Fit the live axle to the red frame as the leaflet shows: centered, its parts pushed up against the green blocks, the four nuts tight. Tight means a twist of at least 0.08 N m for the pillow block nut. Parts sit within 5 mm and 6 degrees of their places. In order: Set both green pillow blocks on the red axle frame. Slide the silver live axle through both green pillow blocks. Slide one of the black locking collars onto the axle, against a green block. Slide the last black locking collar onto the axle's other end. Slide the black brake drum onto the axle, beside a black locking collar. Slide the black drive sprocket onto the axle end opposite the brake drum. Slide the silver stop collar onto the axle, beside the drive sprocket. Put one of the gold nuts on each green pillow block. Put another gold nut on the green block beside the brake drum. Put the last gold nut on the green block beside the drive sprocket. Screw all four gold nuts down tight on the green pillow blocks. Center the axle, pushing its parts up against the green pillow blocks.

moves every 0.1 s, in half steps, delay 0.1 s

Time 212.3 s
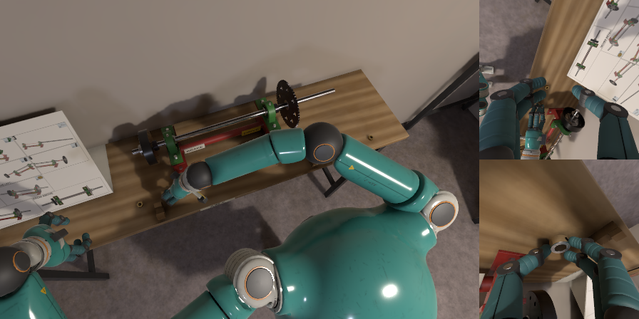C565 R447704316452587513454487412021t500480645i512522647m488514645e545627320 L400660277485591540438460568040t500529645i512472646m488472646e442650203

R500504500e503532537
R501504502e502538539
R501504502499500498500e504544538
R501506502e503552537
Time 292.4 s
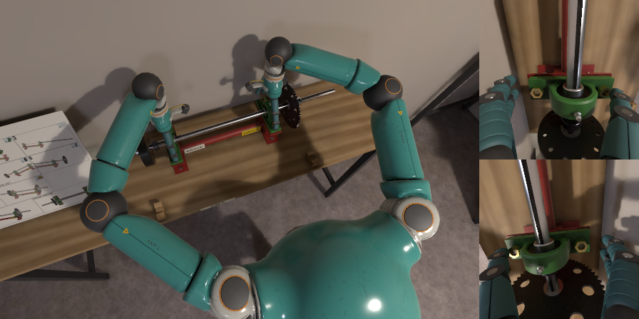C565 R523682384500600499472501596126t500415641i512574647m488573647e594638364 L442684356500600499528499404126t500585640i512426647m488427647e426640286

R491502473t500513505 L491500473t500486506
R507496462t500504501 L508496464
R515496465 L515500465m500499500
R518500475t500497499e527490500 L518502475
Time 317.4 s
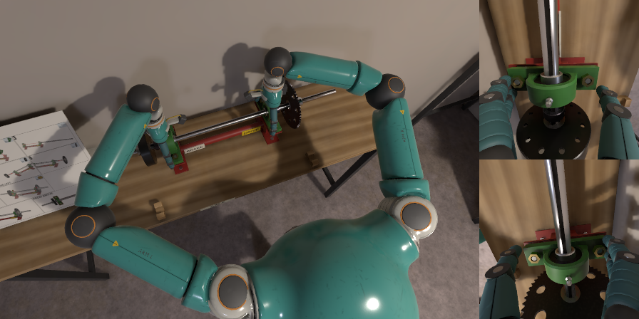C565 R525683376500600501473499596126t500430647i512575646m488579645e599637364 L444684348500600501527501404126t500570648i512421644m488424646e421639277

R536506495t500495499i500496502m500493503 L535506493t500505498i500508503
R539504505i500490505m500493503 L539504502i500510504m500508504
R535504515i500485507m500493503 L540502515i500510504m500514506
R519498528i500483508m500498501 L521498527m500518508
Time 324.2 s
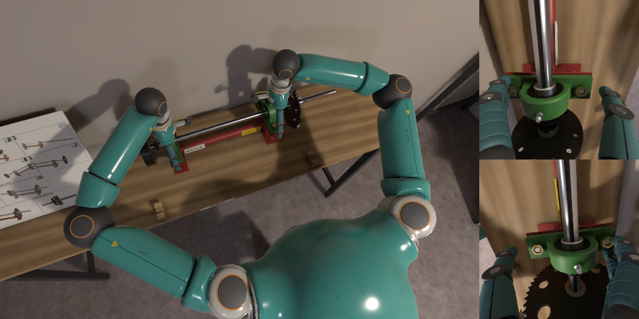C565 R529683375499600501472499596126t500425645i512586641m488576646e603638364 L447685347499600502529502404126t500574646i512421645m488415641e421638277

R519498528i500482508m500498501 L524498528i500508503m500517508
R499496537i500486505m500501499 L501494536i500499500m500515507
R480500535m500502499 L485500535m500511504
R472502528i500496502m500502499 L474502527i500496498
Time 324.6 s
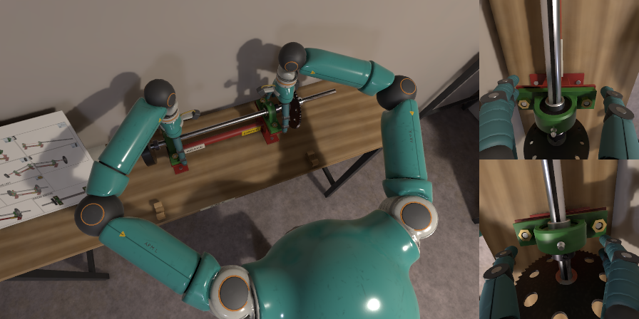C565 R532682381500600500473500596126t500425645i512569648m488572647e605639364 L451684353500600501527501404126t500575646i512429648m488429648e425638283

R468504517i500499501 L466504518
R467502510i500504499 L465504511m500498499
R463502508i500506498 L466504509t500496502m500494498
R461502507t500506503i500506497 L458504506t500493503m500493498
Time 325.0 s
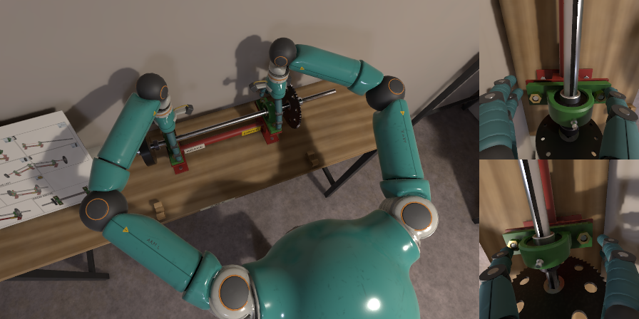C565 R527683384500600499472501596126t500418642i512568649m488573647e598639364 L446684356501600499528499404126t500582643i512426647m488432649e426639286

R462502497t500510505 L457504495t500489505
R472506485t500513506e487490496 L470504486t500486506
R492502472t500512505i500502500e504490498 L492500472t500488504
R506496463t500508503i500501500 L508500464t500491503
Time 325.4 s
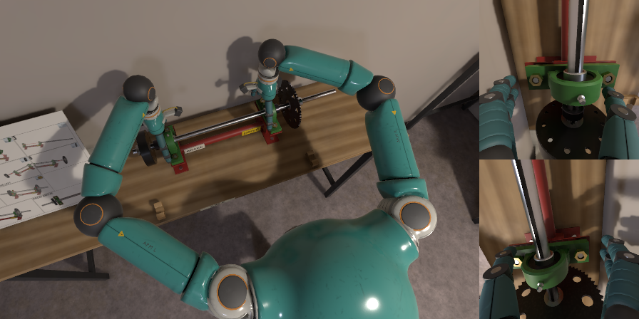C565 R520683382500600499473501596126t500425646i512573647m488573647e592639364 L439684354500600499527499404126t500575645i512426646m488426647e424640283

R514498466 L515498468t500495502
R519498476t500501500 L520498478t500499501
R526504484t500499500 L528504485t500501500e498492492
R530506489t500496498 L533508490t500502500i500504502
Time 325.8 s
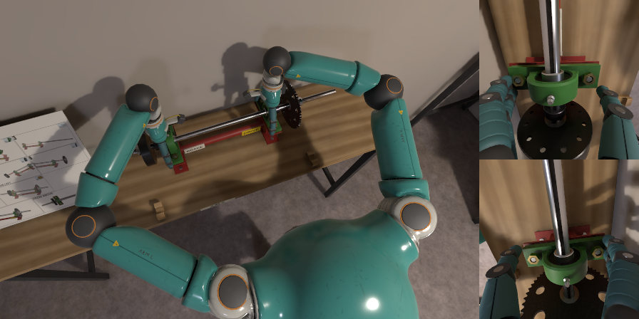C565 R523682376500600500473500596126t500431648i512574646m488577645e596638364 L442684348500600500527500404126t500569648i512421644m488425646e421639278

R534508491t500495498m500495502 L534508491t500505498i500506503
R536506495m500494503 L533508494t500505498i500508504m500504501
R537504506t500497499i500490505m500493503 L538504503i500510504m500509503
R533502516i500485507m500493503 L538502516t500502499i500510504m500514506
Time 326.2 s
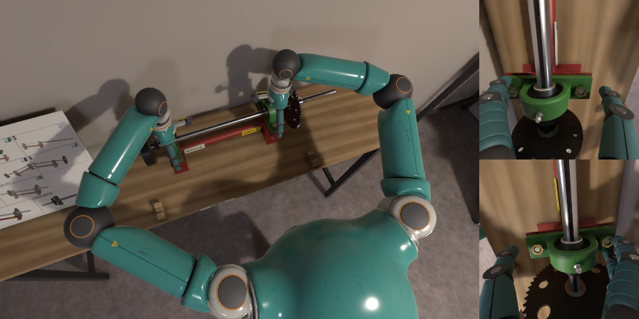C565 R529683375499600501472499596126t500426646i512586641m488576646e603638364 L448685347499600502529502404126t500573646i512422645m488414641e421638277

R518498529i500483508m500498501 L521498527i500506502m500518508
R499496537i500486505m500501499 L502496535i500499500m500515506
R483500536m500502499 L496500527i500497499m500511504
R474502527m500502499
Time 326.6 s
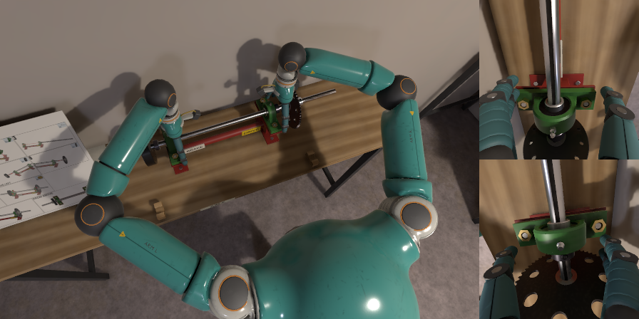C565 R532682381500600500473500596126t500425645i512569649m488572647e605638364 L452684353500600501527501404126t500575645i512429648m488430648e425639283

R468504517i500498501 Li500498499m500503501
R465502511i500504499 Lm500501500
R463502508t500502501i500507498 Lm500499500
R463502506t500507503 Lm500498500
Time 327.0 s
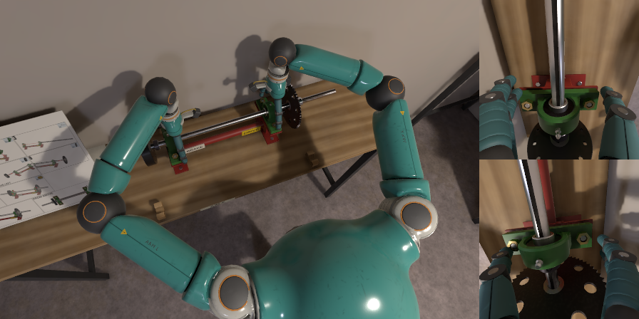C565 R526683384501600499472501596126t500417642i512568649m488573647e598639364 L452684353500600500527500404126t500575645i512426647m488432649e425639285

R464502496t500512505i500504498 Lm500497499
R476504483t500514506 Lm500497499
R492502472t500512505 Lm500496499
R504498464t500505503 Lm500497499
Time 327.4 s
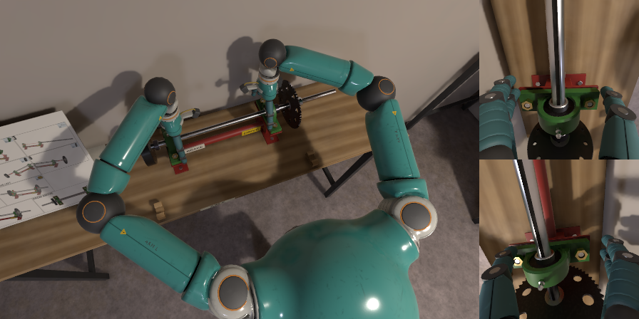C565 R520683382500600499473501596126t500426646i512573647m488574647e592639364 L452684353500600500526500404126t500575645i512426647m488428647e425639285

R512500467 Lm500498499
R518500475
R526502484t500499499
R531506491t500497498e534494500
